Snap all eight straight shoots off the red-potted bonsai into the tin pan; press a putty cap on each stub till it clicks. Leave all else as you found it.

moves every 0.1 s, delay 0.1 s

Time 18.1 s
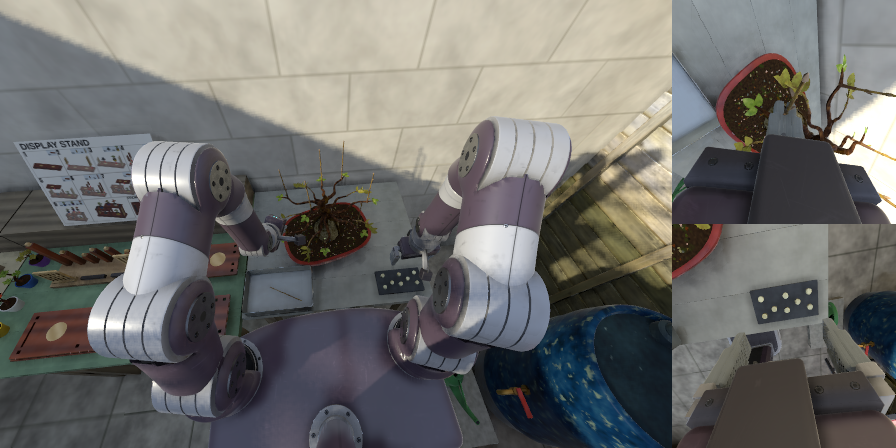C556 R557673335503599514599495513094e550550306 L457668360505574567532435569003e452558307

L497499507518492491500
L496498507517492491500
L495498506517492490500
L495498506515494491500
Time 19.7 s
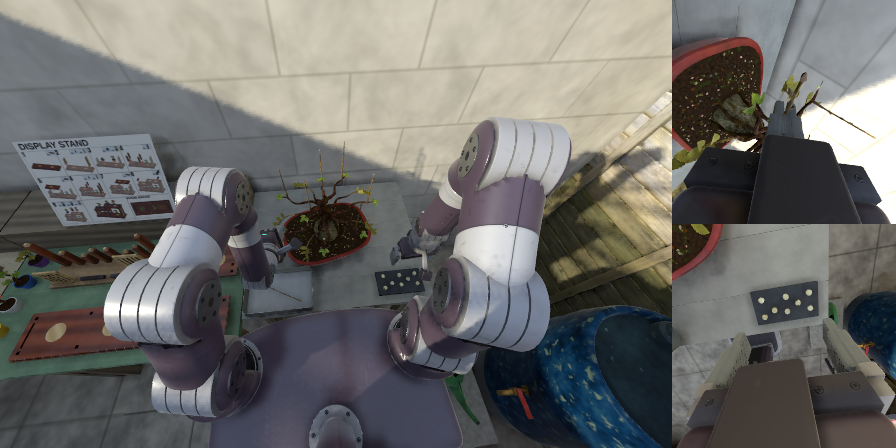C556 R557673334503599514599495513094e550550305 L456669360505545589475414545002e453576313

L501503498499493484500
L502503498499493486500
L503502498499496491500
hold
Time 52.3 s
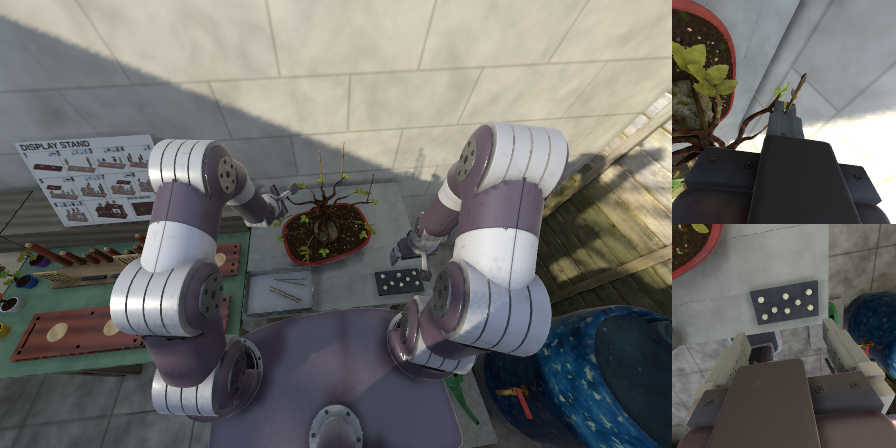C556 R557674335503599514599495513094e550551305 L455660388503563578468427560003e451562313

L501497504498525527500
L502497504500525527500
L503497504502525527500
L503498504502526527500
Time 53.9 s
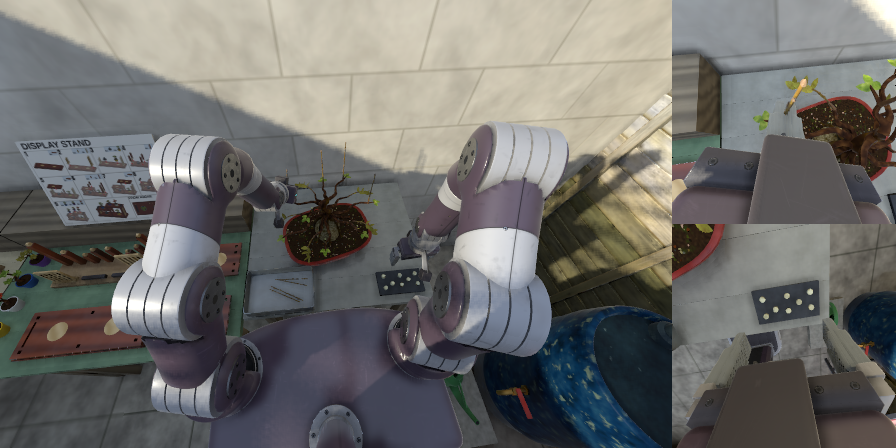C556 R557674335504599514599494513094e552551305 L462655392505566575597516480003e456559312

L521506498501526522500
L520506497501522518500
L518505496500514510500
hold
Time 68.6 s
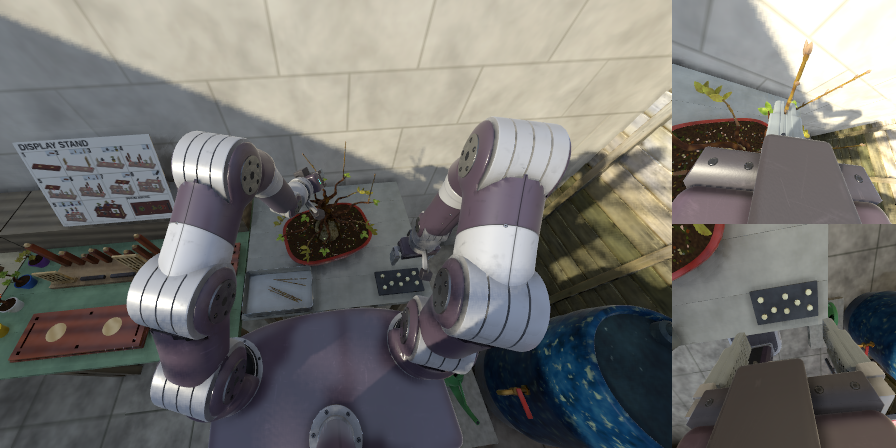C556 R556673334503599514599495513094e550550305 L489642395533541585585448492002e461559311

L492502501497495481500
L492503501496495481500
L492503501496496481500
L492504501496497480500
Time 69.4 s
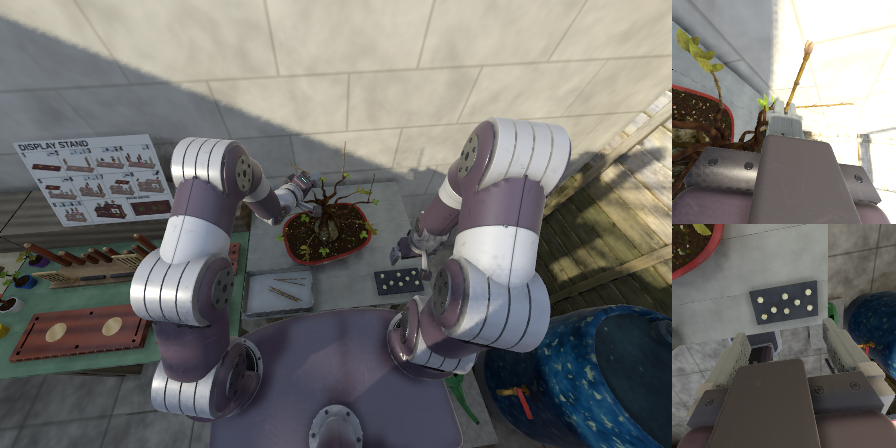C556 R556673334503599514599495513094e549550305 L486644395548529583547412504002e454566317

L491505502494499483500
L491504501496499489500
L491503501497498495500
hold
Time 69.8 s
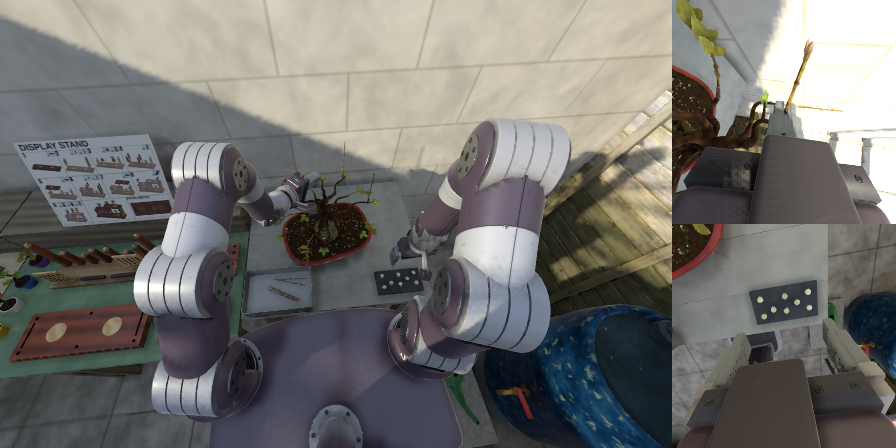C556 R556673335503599514599495513094e549550306 L486645395555524580527404510002e451569320

hold
L493503503496504497500
L494504504493510495500
L494504504492513495500
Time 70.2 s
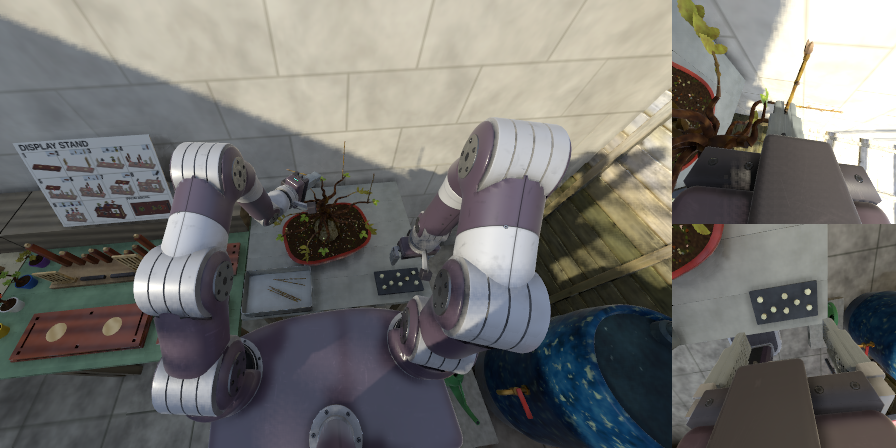C556 R556673335503599514599495513094e549550306 L486645396558525578525404512002e449569321

L494504504492512495500
L494505505491512495500
L494505505491512495500
L495505505491513495500
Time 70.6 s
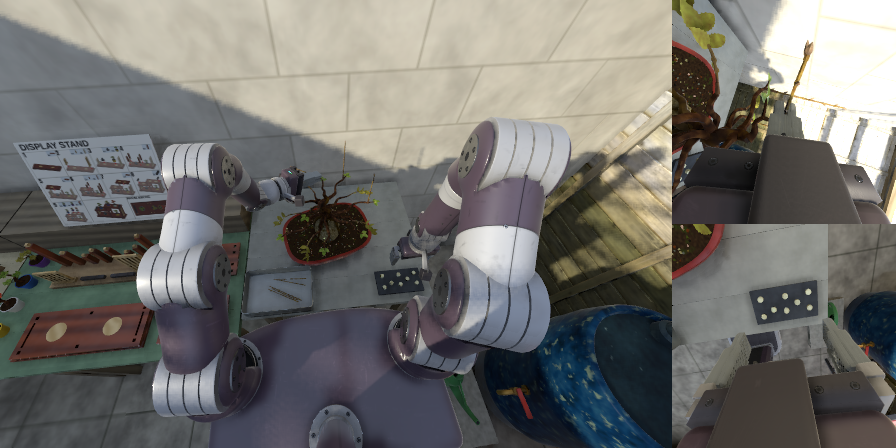C556 R556673335503599514599495513094e549550306 L487646396575528560523404517002e444573324

L495506505492513495500
L495506505492513495500
L495506505492511496500
L494506505494506498500
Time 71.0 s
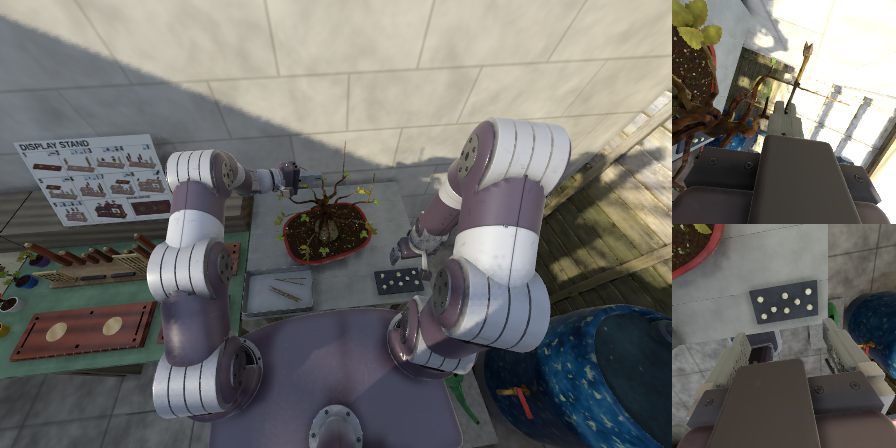C556 R556673335503599514599495513094e549550306 L488646397588528538521405523002e440581329

hold
hold
hold
L496502501
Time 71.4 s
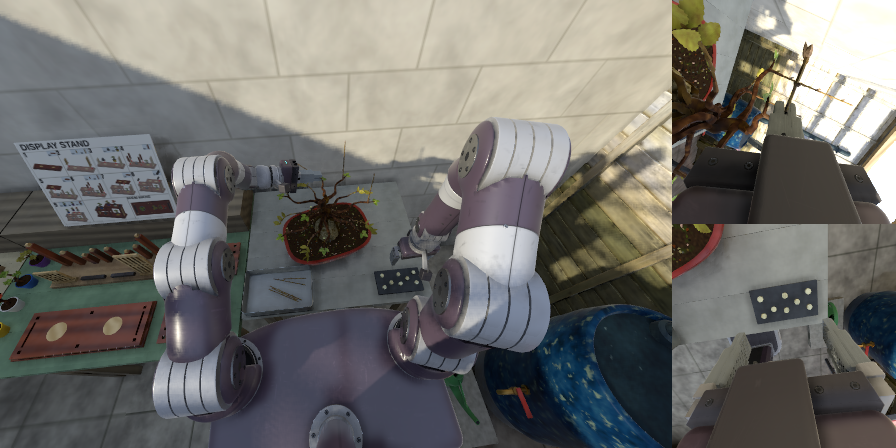C556 R556673335503599514599495513094e549550307 L488646398591528531521406525002e439584331

L500498499
L500495498
L500492498
L500491499
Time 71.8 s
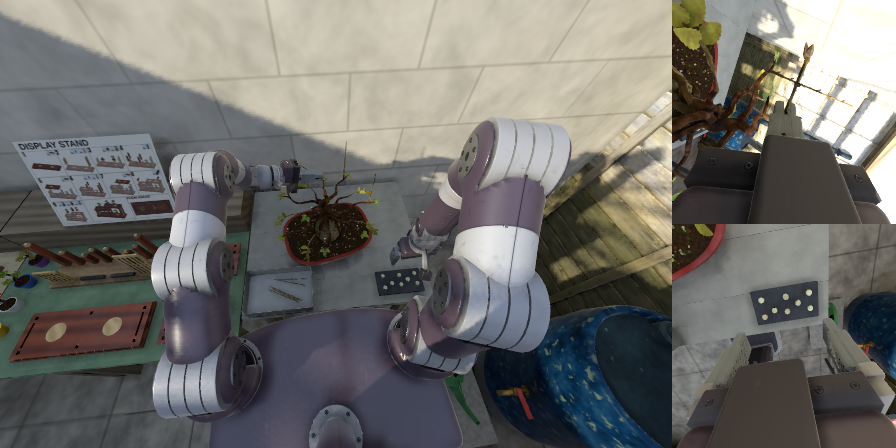C556 R557673334503599514599495513094e550550305 L490646396590530532522406526002e441581328

hold
hold
hold
L500495498503500502500
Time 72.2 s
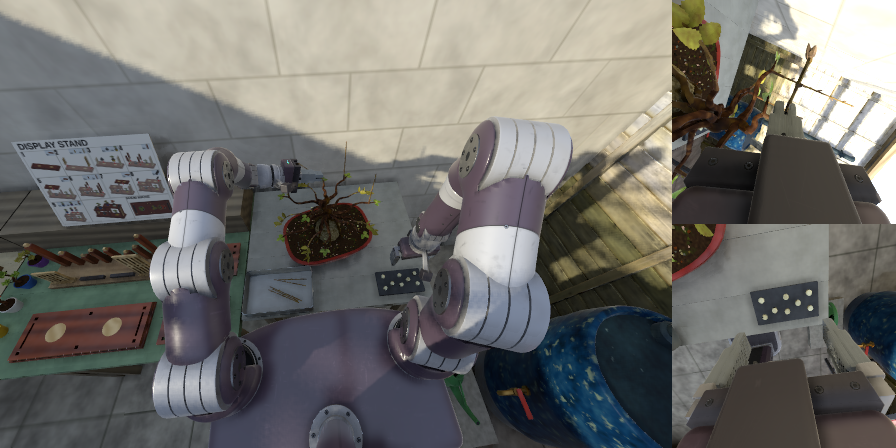C556 R557673334503599514599495513094e550550304 L490646395589532532524406526003e441580327

L500497498508500509500
L500497498510500512500
L500497498510500513500
L500497499510500513500
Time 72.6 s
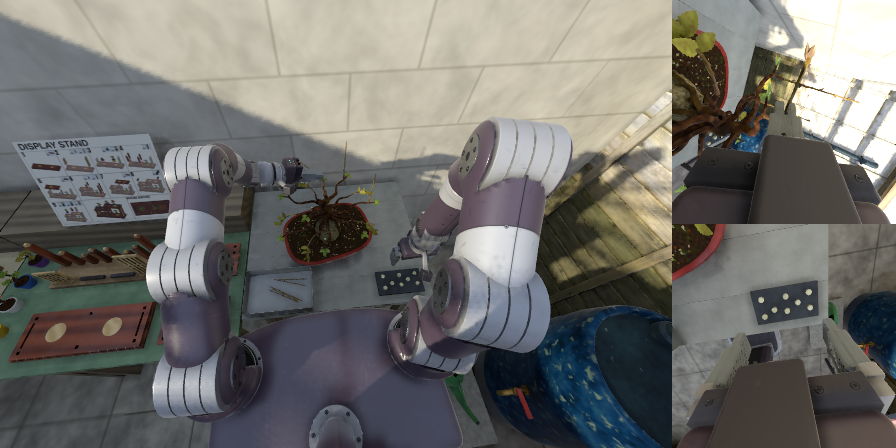C556 R557673334503599514599495513094e550550305 L489646396584540536536408516002e443575326

L501497498510500513500
L501497498510501514500
L501497498510501514500
L501497498511500513500
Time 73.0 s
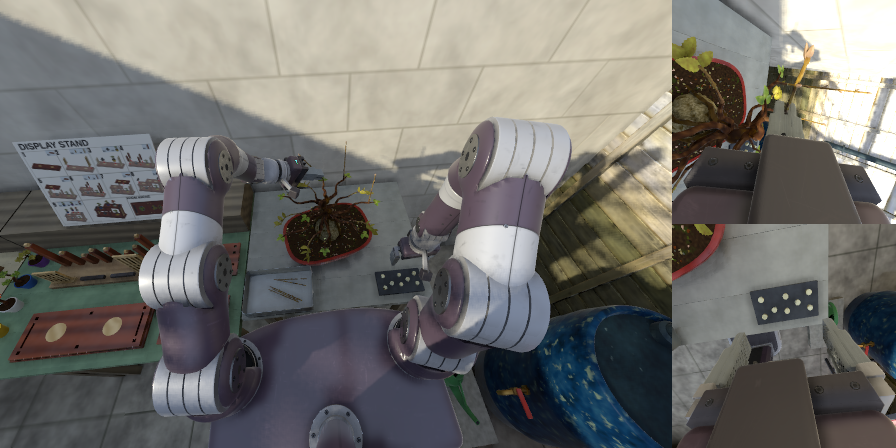C556 R557673334503599514599495513094e550550305 L490644396574551544556417501002e447568321

L501497498511500514500
L501497498510500514500
L501498498510501514500
L501498498510501514500
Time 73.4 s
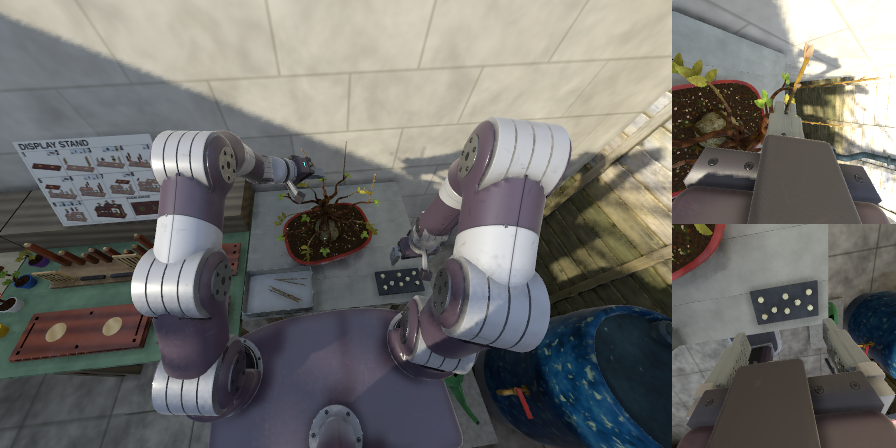C556 R557673334503599514599495513094e550550305 L490643396562558553573433488002e451562317

L501498498511500514500
L501498499511500514500
L501497498512500515500
L502496497512500516500
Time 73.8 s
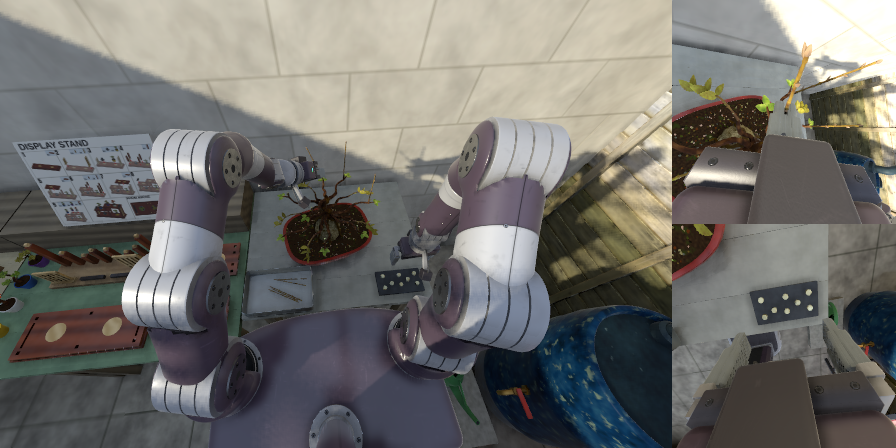C556 R557673334503599514599495513094e550550305 L490643396550560563585452478002e455559312

L502496496512500517500
L502497497511500517500
L502498498512500516500
L501498498512500516500
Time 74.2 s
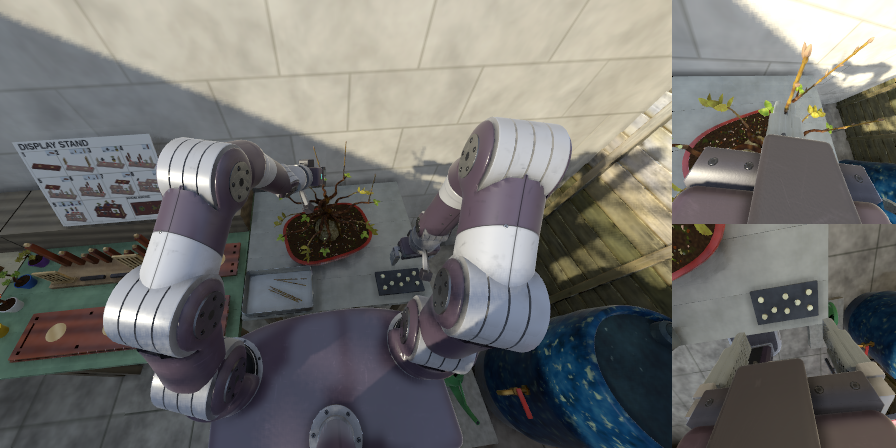C556 R557673334503599514599495513094e550550305 L491642395536558573593477472002e460558306

L500498497511500515512
L500499498507500510500
hold
L499499499
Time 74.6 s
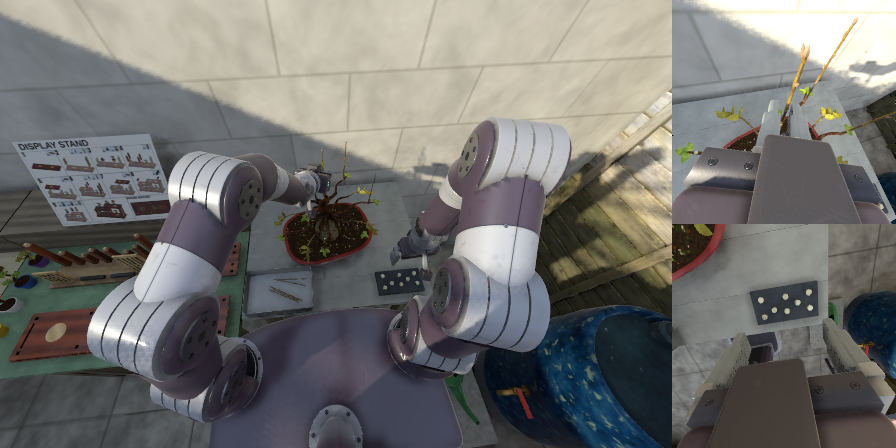C556 R557673334503599514599495513094e550550305 L492641394525553581595500470014e463561303

L499499499
L500502502
L501505506
L501504505
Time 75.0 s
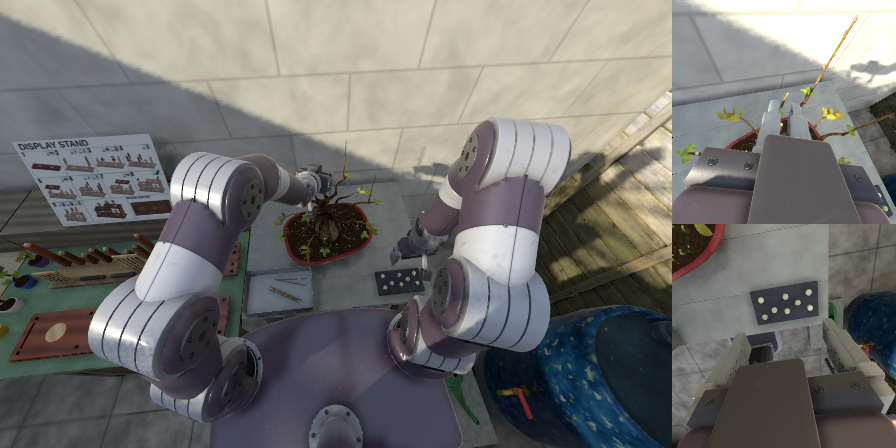C556 R557673334503599514599495513094e550550305 L492642395525553581595500470014e463561303

hold
hold
hold
hold
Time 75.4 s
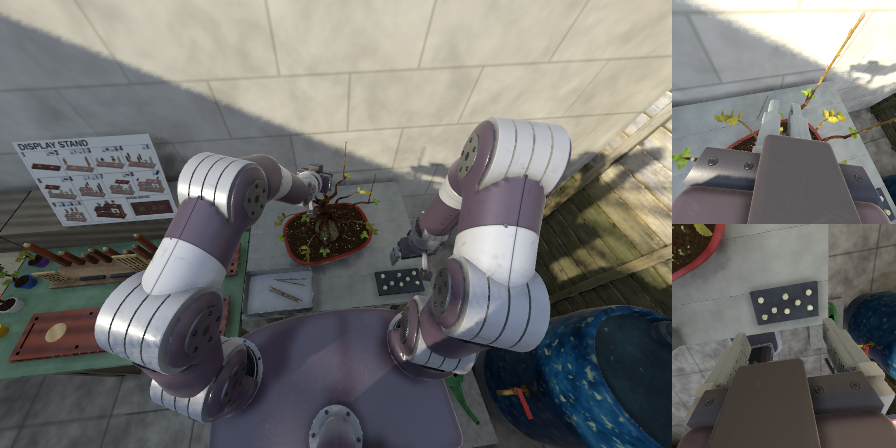C556 R557673334503599514599495513094e550550305 L493643396525553581595500470014e464563304

hold
hold
hold
hold
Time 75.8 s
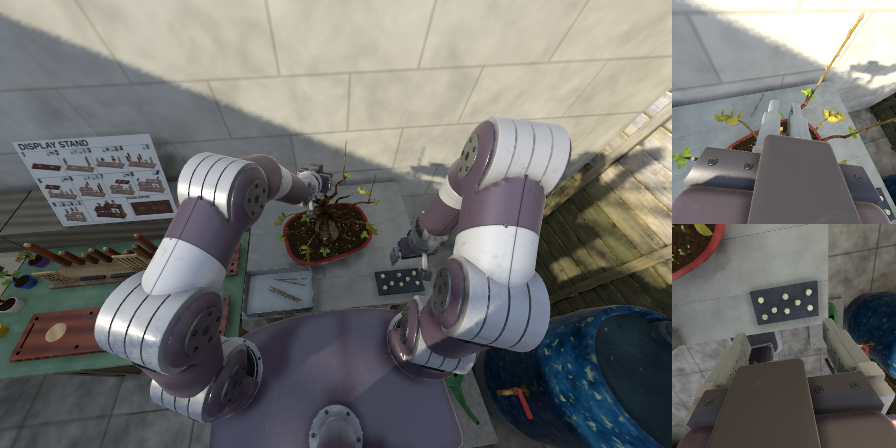C556 R557673334503599514599495513094e550550305 L493643396525553581595500470014e464563305

hold
hold
hold
hold
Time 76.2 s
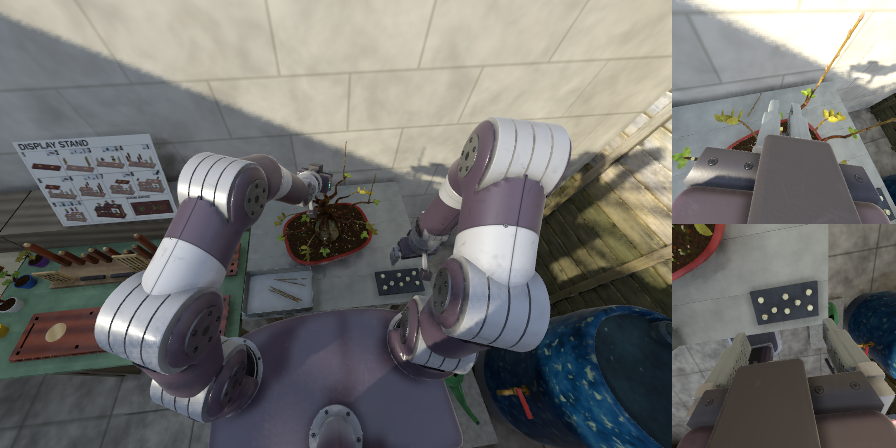C556 R557673334503599514599495513094e550550305 L493643396525553581595500470014e464563305

hold
hold
L492486500500502505500
L485475501499504511500
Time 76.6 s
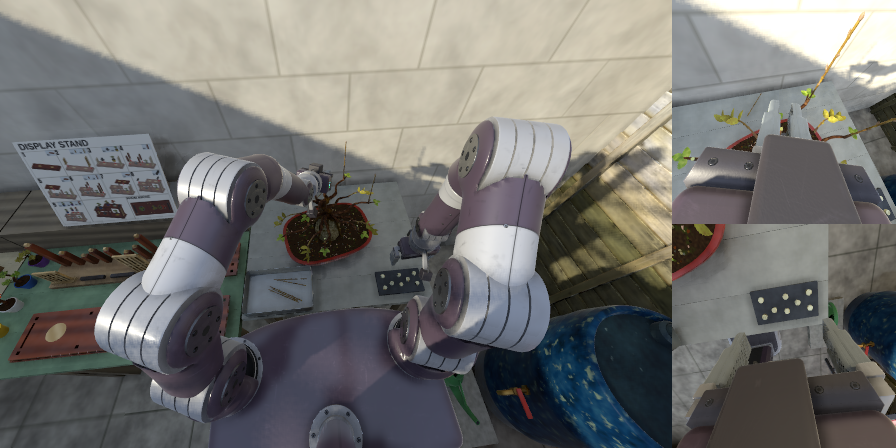C556 R557673334503599514599495513094e550550305 L493643396525553581595500470014e464563304

L479477502498505516500
L476488502497506518500
L475495503496508518500
L475497504496508517500
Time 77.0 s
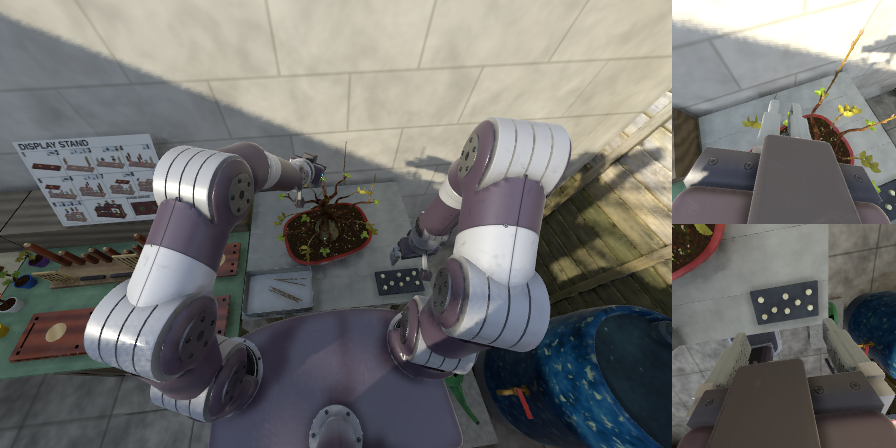C556 R557673334503599514599495513094e550550305 L485636398519559578591519464014e460557302

L474500504496508517500
L474502503496509517500e494493510
L475505502496509516500e494490516
L475508502495509515500
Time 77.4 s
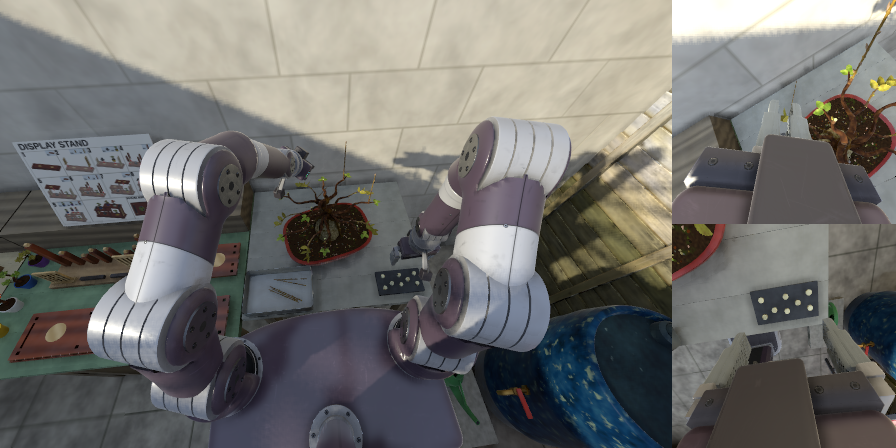C556 R557673334503599514599495513094e550550305 L475636400513567573579537451014e457555304

L477511503495509514500e494496517
L478511503496508512500
L478514502496508512500
L476516502495510513500
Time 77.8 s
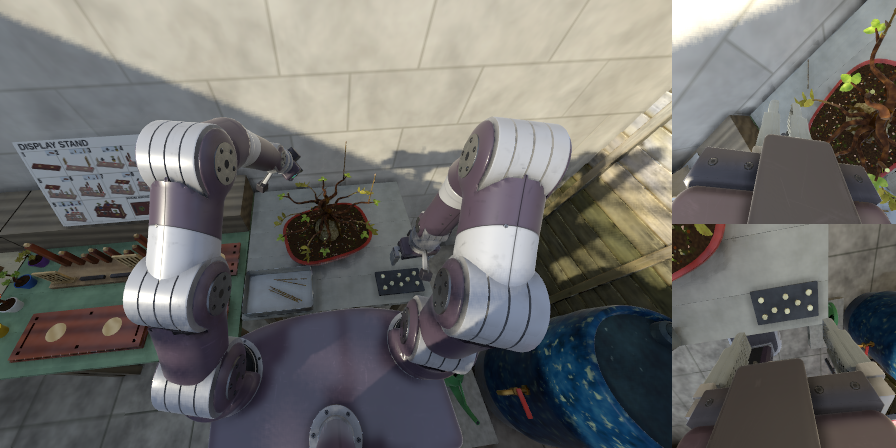C556 R557673334503599514599495513094e550550305 L466641401508574566563548439014e455554310

L474520502494511513500
L473523502493512513500
L475523503493512512500
L477522502494511511500
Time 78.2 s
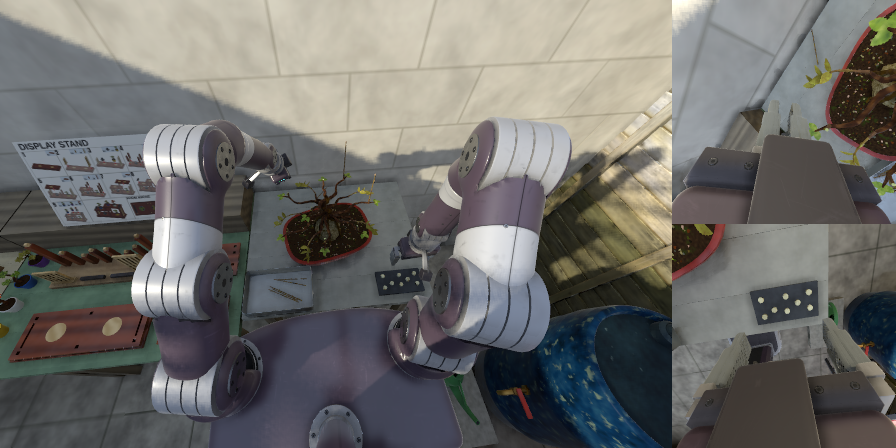C556 R557673334503599514599495513094e550550305 L457649403503581559542552426014e452559315

L482517501496509508500
L490508499498505505500
hold
L500499498
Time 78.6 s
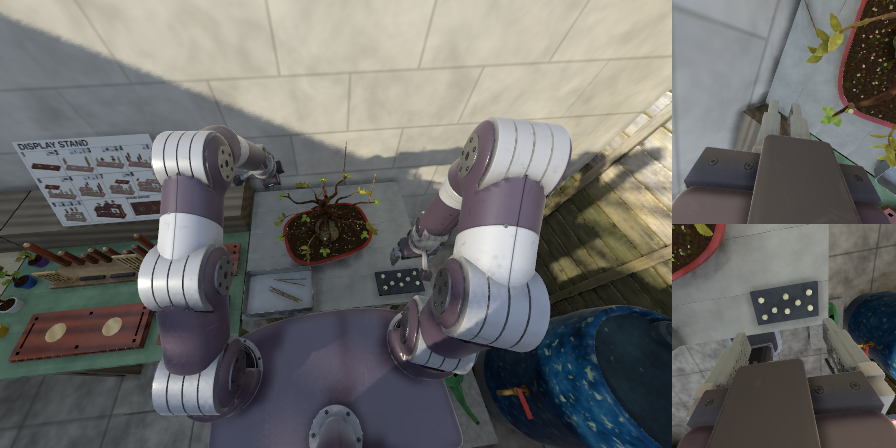C556 R557673334503599514599495513094e550550305 L449656403500585553526551418014e449564319

hold
hold
L519486494503495494514
L539473487506491488500
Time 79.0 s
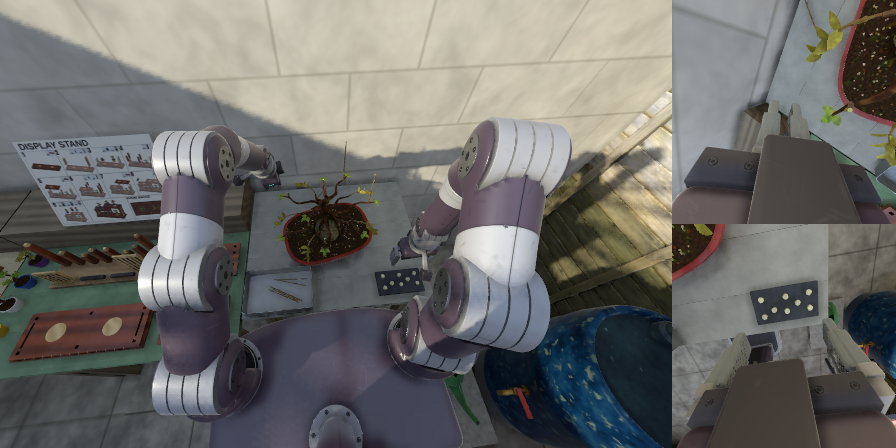C556 R557673334503599514599495513094e550550305 L449656403500585553526552418014e449564319

L550468483507489485500
L552471481507490484500
L553475481506491483500
L554481480505491482500
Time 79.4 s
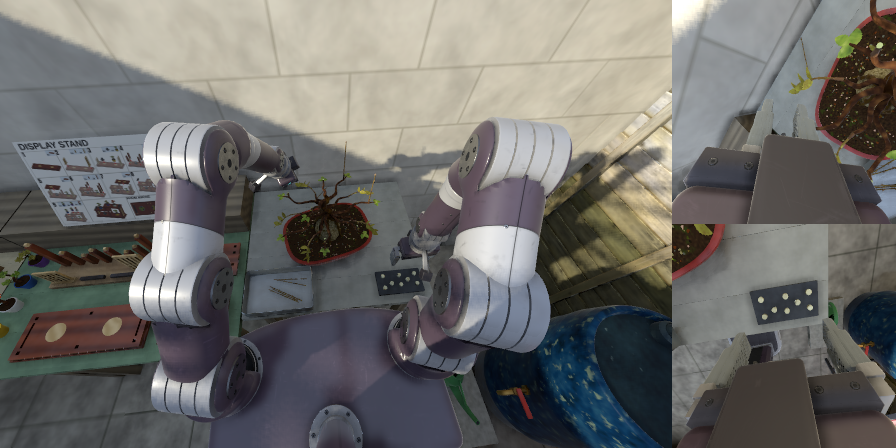C556 R557673334503599514599495513094e550550305 L467645398508579561546552428028e455555311

L556489479504492482500
L558497477503494481500
L557506477502495480500
L554515478502495480500
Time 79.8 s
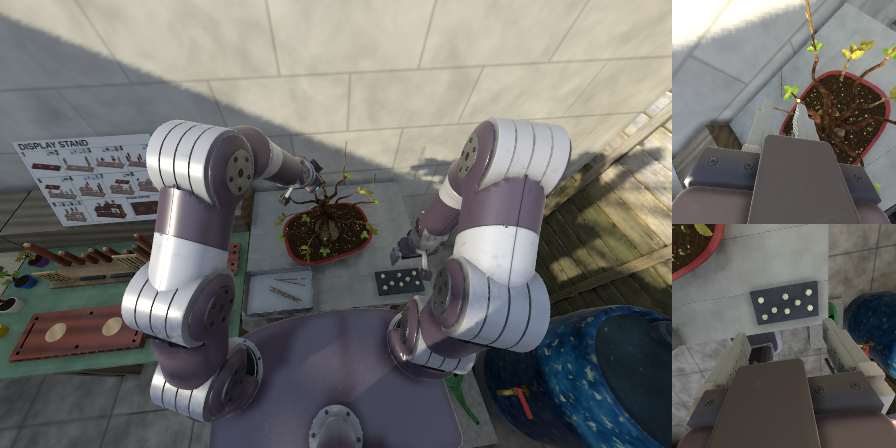C556 R557673334503599514599495513094e550550305 L489641389519571567566541437028e463551304

Re500500499 L549522480501495480500e524513509
L545527482500495480500
L542531483499496479500
L540531485499496480500
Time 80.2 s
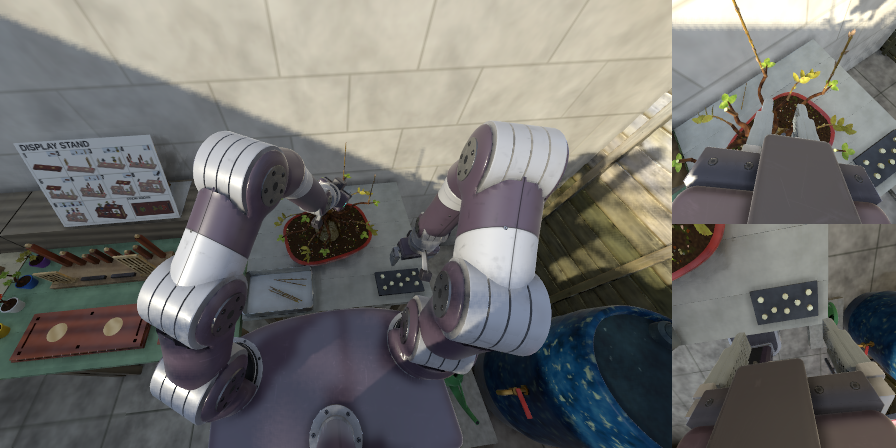C556 R557674334503599514599495513094e550552305 L509650381532563570580522444028e473557306

L535524495500497483500
L529516505502498487500
L517508506
L506502502501500497500
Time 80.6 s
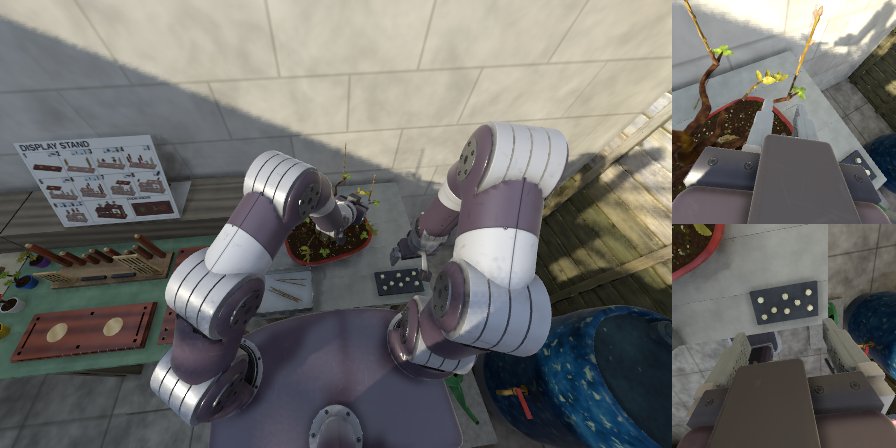C556 R556674334503599514599495513094e550551305 L524661380543555572585502448028e482569311

hold
hold
L507500512
L515501524500501500490
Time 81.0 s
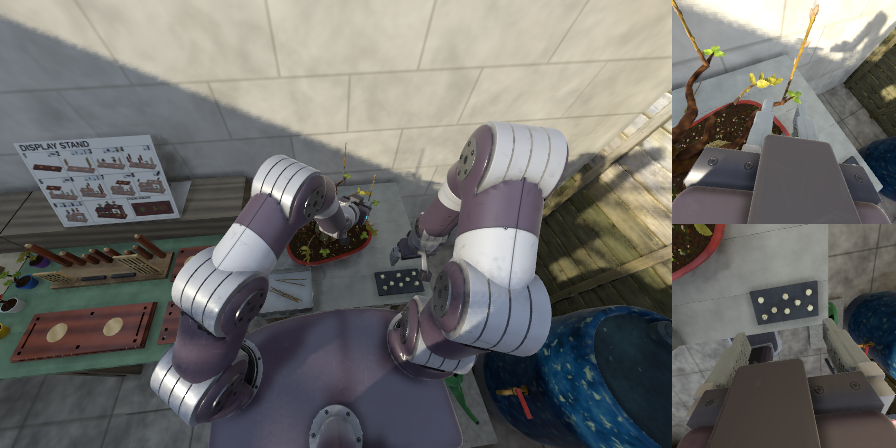C556 R556674334503599514599495513094e550551305 L526661380544553573585500448028e483570311

L515501525
L510500518
L505499509
hold
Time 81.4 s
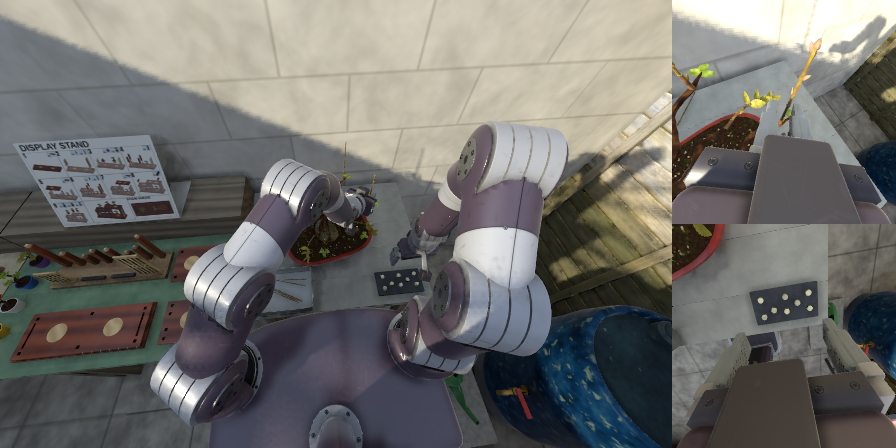C556 R556674334503599514599495513094e550551304 L532662390545553572585500447018e484575314

hold
L499498499500500500482
hold
hold
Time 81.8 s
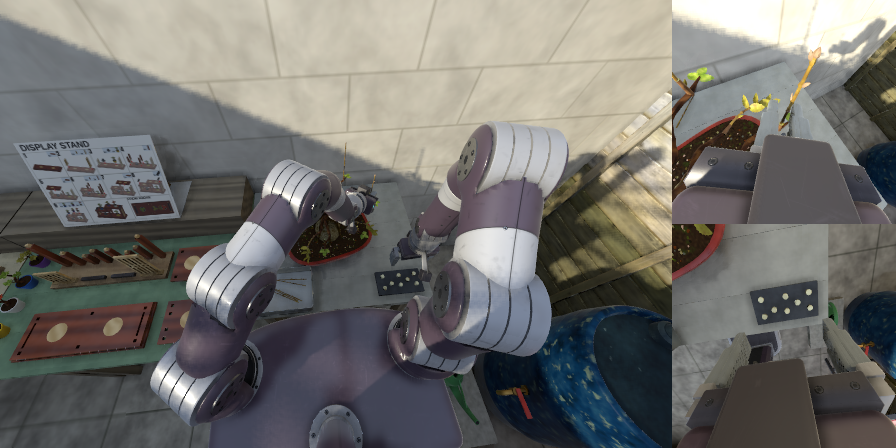C556 R556674334503599514599495513094e550551305 L532662391545553572585500447004e485576315

hold
L499499499501500500500
L501499498505504505500
L502499497508507510500
